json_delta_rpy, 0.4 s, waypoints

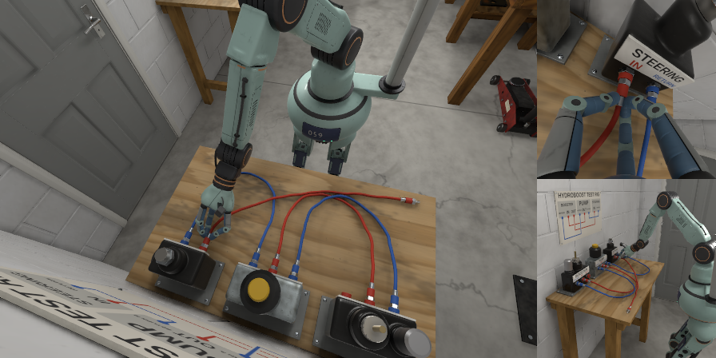R 598 -234 952, 76 -19 -62, -16 -98 12, 4, tips 0 -19 144, 2 3 147, -6 1 148. Base. Camera 740 57 1631, -45 -22 -86, -30 95 -8

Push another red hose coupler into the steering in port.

{"arm": {"position": {"x": 4.4, "y": -0.7, "z": 0.0}, "rotation": {"roll": -0.2, "pitch": -0.6, "yaw": -0.4}, "grip": 0.35, "thumb": {"thumb_x": 0.0, "thumb_y": 31.6, "thumb_z": -20.0}, "index": {"index_x": -40.2, "index_y": -25.2, "index_z": -49.6}, "middle": {"middle_x": 43.3, "middle_y": -22.5, "middle_z": -50.3}}, "base": {"forward": 0.2, "left": -0.3, "turn_left": 0.0}}
